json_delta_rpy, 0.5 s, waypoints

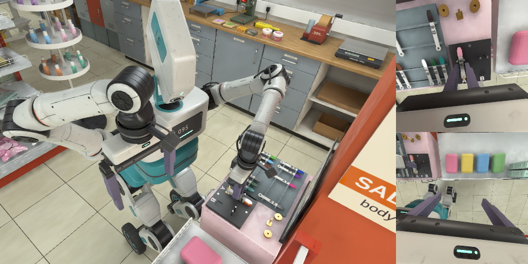R 336 -285 307, 0 0 -100, 0 -100 0, 128. L 408 39 34, 0 0 -100, 16 -99 0, 20. Base. Camera 645 -452 785, -51 54 -67, 69 72 6

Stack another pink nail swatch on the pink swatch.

{"left": {"position": {"x": 3.7, "y": 11.5, "z": 26.5}, "rotation": {"roll": -0.4, "pitch": 0.0, "yaw": -0.4}}, "base": {"forward": 0.2, "left": 0.0, "turn_left": 0.0}}
